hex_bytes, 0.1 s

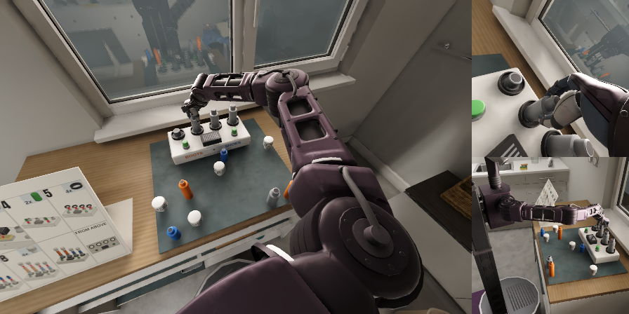R -171 453 549, -1 100 0, -66 -1 75, 31, tips 12 16 104, 20 59 105, 5 59 105, -9 36 47, -18 35 43. Base. Head -37 51. Camera 590, 0 79 61, 100 0 0

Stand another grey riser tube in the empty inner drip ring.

7FE8027F88008008008077FF7C480180283F80180083F802800800800800800800800800800800800
